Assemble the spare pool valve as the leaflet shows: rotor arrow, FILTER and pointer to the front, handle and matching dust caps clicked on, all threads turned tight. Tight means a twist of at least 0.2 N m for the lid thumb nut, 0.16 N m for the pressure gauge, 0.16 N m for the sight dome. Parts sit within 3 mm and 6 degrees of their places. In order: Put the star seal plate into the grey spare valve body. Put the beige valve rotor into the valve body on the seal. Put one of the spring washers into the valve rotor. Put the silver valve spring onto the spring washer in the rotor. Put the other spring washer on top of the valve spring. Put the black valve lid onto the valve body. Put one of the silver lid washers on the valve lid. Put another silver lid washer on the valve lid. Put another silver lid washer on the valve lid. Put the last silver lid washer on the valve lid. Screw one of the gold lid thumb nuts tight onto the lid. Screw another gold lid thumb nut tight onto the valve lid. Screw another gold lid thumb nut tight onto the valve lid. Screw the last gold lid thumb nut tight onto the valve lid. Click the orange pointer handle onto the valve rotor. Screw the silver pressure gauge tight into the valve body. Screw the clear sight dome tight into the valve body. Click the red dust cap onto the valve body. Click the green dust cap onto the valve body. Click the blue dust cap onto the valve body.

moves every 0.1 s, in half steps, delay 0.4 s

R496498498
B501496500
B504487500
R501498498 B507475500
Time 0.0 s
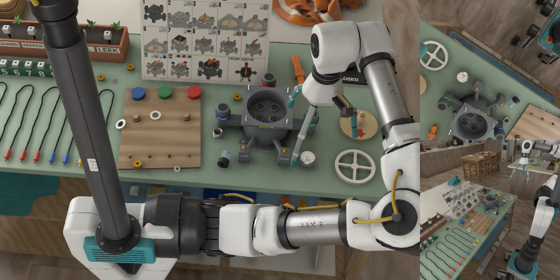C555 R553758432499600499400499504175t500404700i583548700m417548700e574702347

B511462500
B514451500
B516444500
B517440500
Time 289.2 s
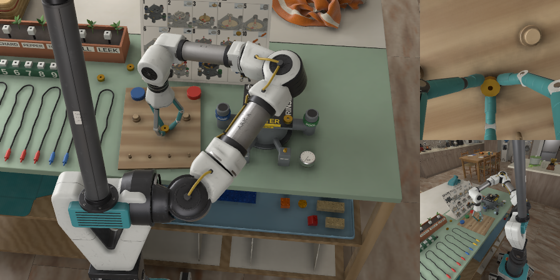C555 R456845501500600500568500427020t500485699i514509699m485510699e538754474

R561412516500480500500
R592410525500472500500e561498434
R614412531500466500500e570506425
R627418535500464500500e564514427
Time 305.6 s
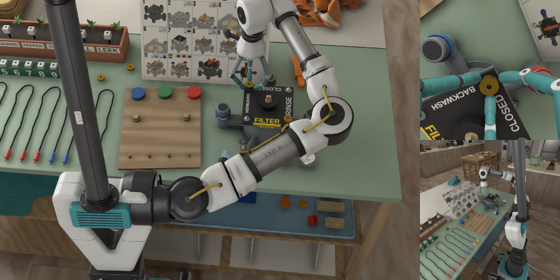C555 R522816521500600500589500546028t500479699i517510699m483511699e564763444

Rt500504500i496498500m499500500
Rt500504499i495497498m506496498
Rt500514495i482489493m519489492
Rt500519493i477486490m526485489
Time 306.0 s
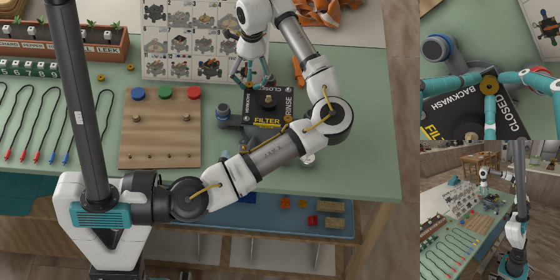C555 R521816521500600500589500546023t500482699i515509699m484509700e564763444

Rt500518493
R496496498500508500500m523485490
R496496498500546500500i478486490
R496496498500590500500e498494499
R498496499502624501500
R498496499502638501500
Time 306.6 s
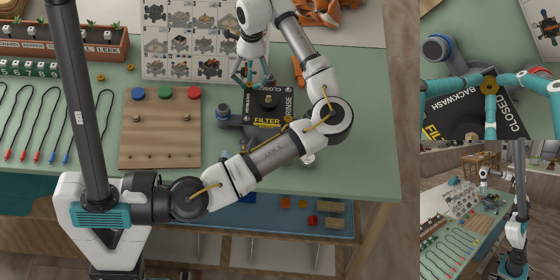C555 R521816521500600500590500544019t500484698i513508699m487509699e564763444

R498496499502642501500e499494497
R496496498500644500500t500520493i475484488m525482488
R496496498500644500500t500518493i477486489m523483489
R496496498500644500500t500520493i475484488m525482488
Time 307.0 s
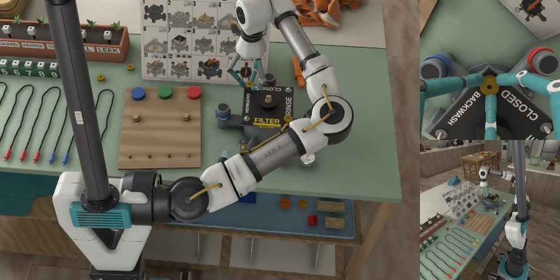C555 R521816521500600500599500489019t500484698i513508699m487509699e564762444

R496496498502644501500t500522492i471482486m528480486e499494497
R496496498502646501500t500525490i468480483m531478483
R496496498502646501500
R497496501502644501500e498494499
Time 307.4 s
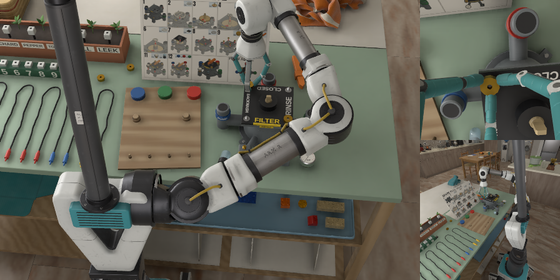C555 R522817520500600500552499414018t500485698i513508699m487509699e564761444

R497496501502644501500
R497496501502640501500
R497496501502622501500e499494497
R497496501500598500500m530477484
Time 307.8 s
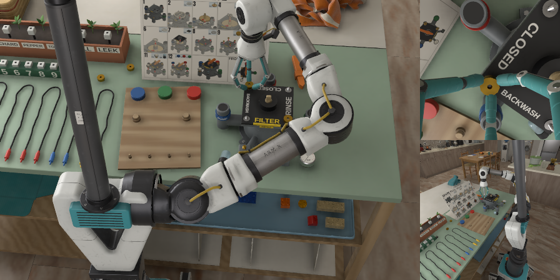C555 R521817520500600500473500404018t500485698i513508699m487509699e564760444

R497496501500580500500
R497496501500574500500
R498496499502572501500
R498496499502570501500
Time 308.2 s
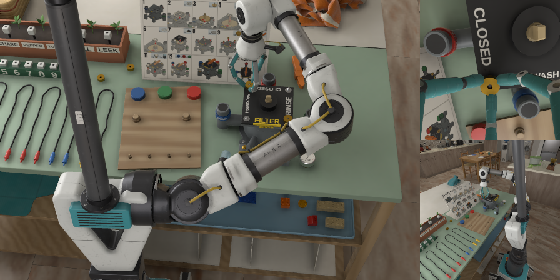C555 R521817520500600500419500442018t500485698i513508699m488509698e563758443

R498496499502570501500m529476484
R497496501500570500500e499492497
R497496501500570500500
R497496501500570500500
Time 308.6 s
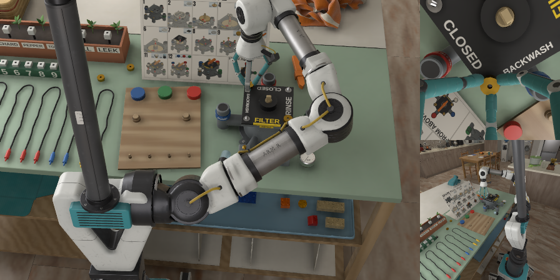C555 R521817520500600500403500474018t500485698i513508699m488509698e563758443

R498496499500570500500
R500496500502570501500
R500494500502570501500
R498496499502570501500
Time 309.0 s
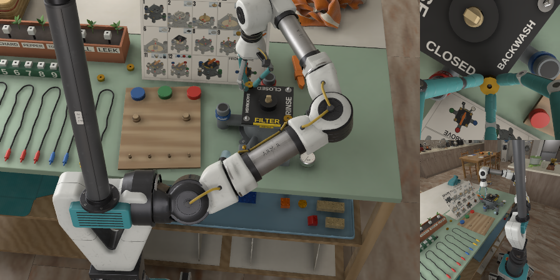C555 R521817520500600500401500514018t500484698i513508699m487508698e563757443

R498496499500570500500
R498496499500568500500e498494499
R498494499500556500500
R498494499501542498500
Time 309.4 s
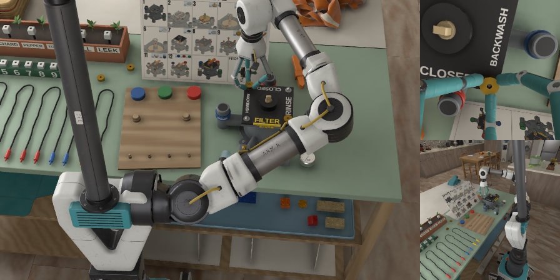C555 R521817520499600500414499551018t500484698i513508699m487508698e563757442

R498496499501524498500
Rm528477484
R498496499500504500500
hold
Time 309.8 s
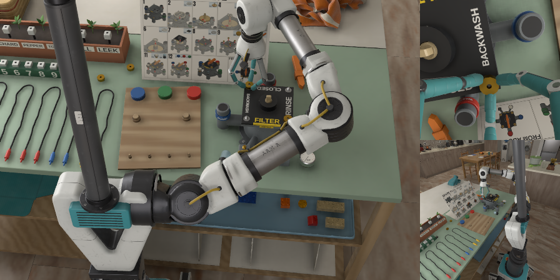C555 R521817521499600500436500577018t500484698i513508699m487508699e563756442

hold
Rt500519493i476485489m522483490
Rt500507498i492495497m508494497
Rt500499500i501500500m499500500
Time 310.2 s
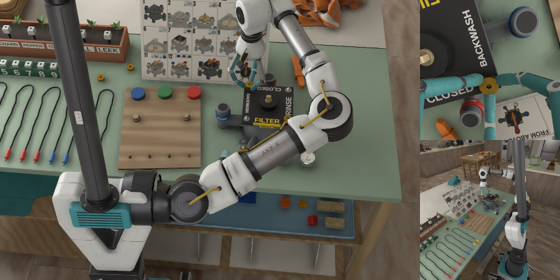C555 R521817521500600500440500580018t500484698i512507698m487507698e563755442

Rt500499500i501501500m499501500
R499496497t500499500i501501500m498501500
R499496497t500498500i501501500
Rt500497500i502502500m497501500
Rm498501500
Rt500499500i503502500m497502500
hold
Rt500499500i502501500m498501500
hold
Rt500499501
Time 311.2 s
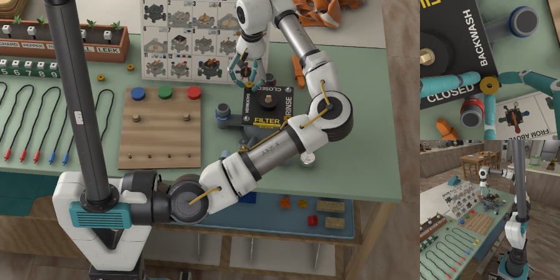C555 R521816521500600500440500580030t500478699i518511699m482510699e563755442

Ri501500501
hold
Ri501500500
hold
R498496499500492500500
R498496499500480500500
R498496499500460500500
R497498496501440498500
R497498496501418498500
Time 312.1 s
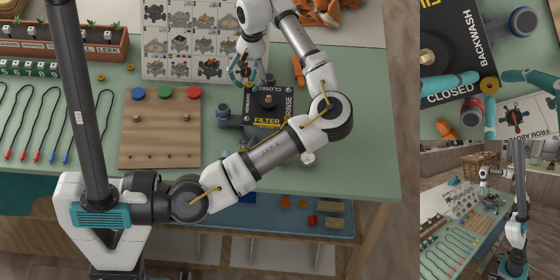C555 R521816521500600500440500580033t500477700i520512699m480511699e563755442

R497498496501398498500e503506499
R498496499500384500500
R498496499500376500500
R498496499500374500500
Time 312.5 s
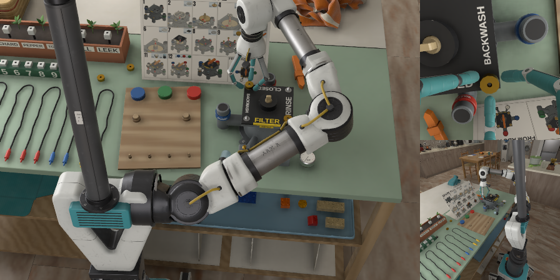C555 R521816521500600500415500553033t500477700i520512699m480511699e563756442

R499498497501372498500e500508504
R497498496501394498500
R497498496501432498500
hold
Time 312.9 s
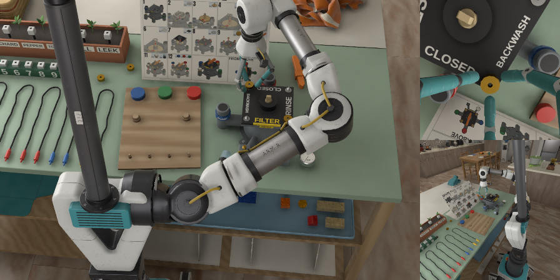C555 R521816521499600500400499495033t500477700i520512699m480511699e563758443

hold
hold
hold
Rt500503499i498499500m502499500
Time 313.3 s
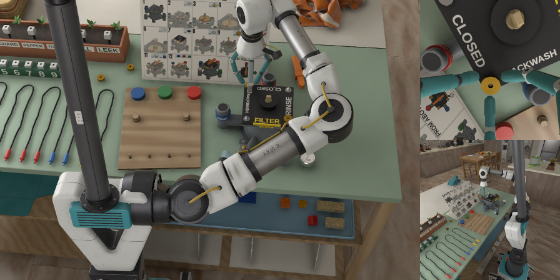C555 R521816521500600500413500450033t500477700i520512699m480511699e563758443

Rt500506499i496498500m503498500
Rt500505500m503498500
Rt500504500i496498500m503498500
Rt500504500i496498500m503498500
Rt500504500i496498500m503498500
Rt500501500i498499500m501500500
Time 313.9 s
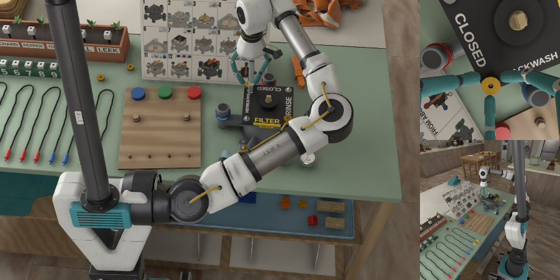C555 R521816521500600500414500450027t500481699i518510699m483510699e563758443

Rt500510496i486492494m513493495
Rt500520492i474484488m526486489
Rt500526489i466480483m533481484
Rm532483484
hold
Ri467479483
Rm532485485
R497494496500504500500
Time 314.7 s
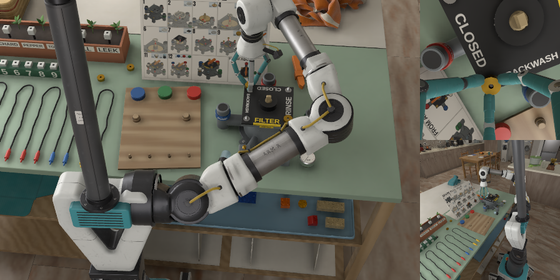C555 R522817521500600500413500450018t500486698i514509699m486506698e563758443

R497494496500522500500
R497494496500544500500
R497496496500560500500
R497496496500568500500
R495496496500570500500
R495494496500570500500e498494499
R495494496500570500500
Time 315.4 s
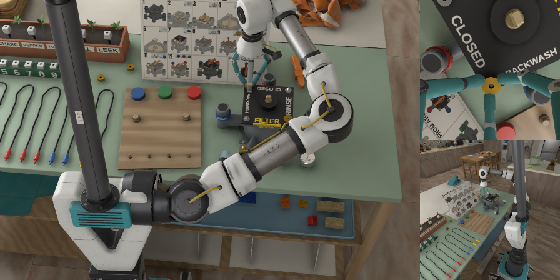C555 R522817521500600500407500463018t500486698i515508699m487507698e563758443

R495494496500570500500
R495494497502572501500
R495494497502572501500
R495494497502572501500
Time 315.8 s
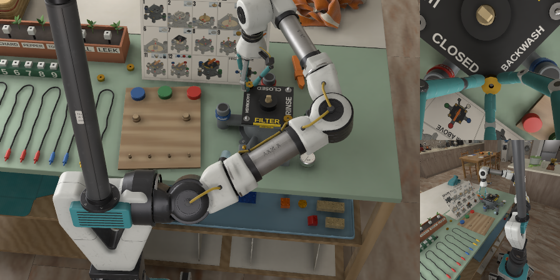C555 R522817521500600500400500501018t500486698i515508699m487508698e563757443

R495494497500570500500i465483483m529483485e501498498
R495494497500570500500
R495494497500568500500
R495496497500558500500
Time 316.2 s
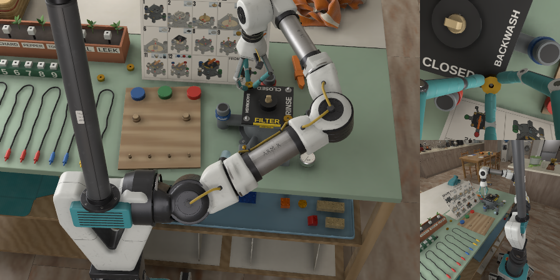C555 R522817521500600500408500540018t500486698i516507699m488508698e563757442

R495494497500542500500i464484483m528481485
R494494499502524501500
R494494499502512501500
Ri463485483
